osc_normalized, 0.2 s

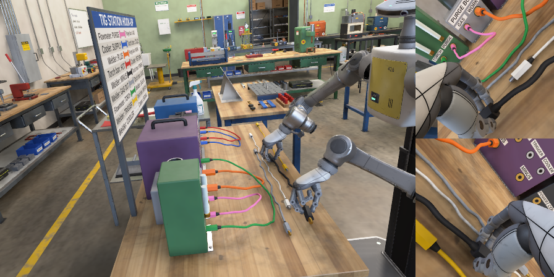R 551 -149 22, 2 -21 -98, 100 10 0, 20, tips 15 30 134, 26 66 135, 7 68 135, -11 43 66. L 549 317 48, 3 21 -98, -99 12 0, 20, tips 16 -32 134, 26 -68 135, 7 -68 135, -12 -47 60. Base. Camera 864 1138 650, -1 -93 -36, -99 5 -9

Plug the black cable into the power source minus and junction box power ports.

[-0.003, 0.003, 0.095, 0.000, 0.000, 0.000, 0.89, -0.006, -0.049, 0.025, 0.002, 0.031, 0.016, 0.005, 0.026, 0.011, 0.000, 0.007, -0.018, 0.000, 0.000, 0.000, 0.000, 0.000, 0.000, 0.91, 0.000, 0.000, 0.000, 0.000, 0.000, 0.000, 0.000, 0.000, 0.000, 0.000, 0.000, 0.000, 0.000, 0.000, 0.000]
